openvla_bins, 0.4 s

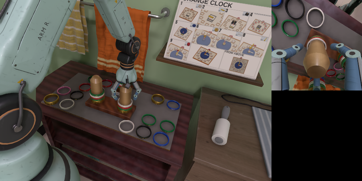R -50 17 814, -8 78 62, -91 -32 28, 85, tips 0 -50 146, 43 25 147, -44 25 146. Base. Camera 1411, 8 -78 -62

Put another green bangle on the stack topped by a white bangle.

166 105 93 125 150 146 153 128 128 128 128 128 128 128 128 128 128 128 128
